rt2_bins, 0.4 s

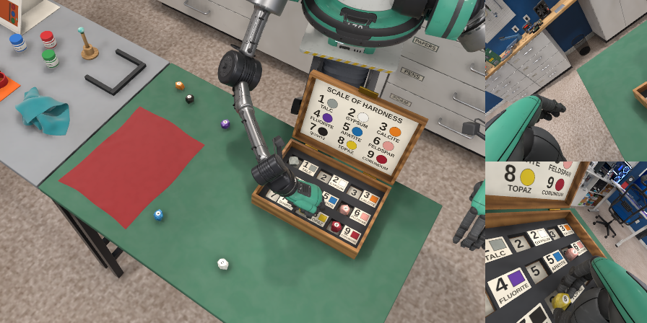R 490 2 41, 0 0 -100, -23 97 0, 19, tips 15 28 124, 24 62 126, 6 63 125, -10 43 56, -22 41 51. L 503 347 233, 1 0 -100, -98 18 -1, 96, tips 15 12 123, 21 -106 124, 4 -106 125, -13 -107 122, -28 -104 102. Base. Camera 1065 26 1122, -51 -18 -84, -33 95 0

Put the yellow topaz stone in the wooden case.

0 128 128 126 128 128 128 243 128 126 129 128 129 128 128 129 129 128 128 128 128 128 128 128 128 128 128 128 128 0 128 128 128 128 128 128 128 128 128 128 128 128 128 128 128 128 128 128
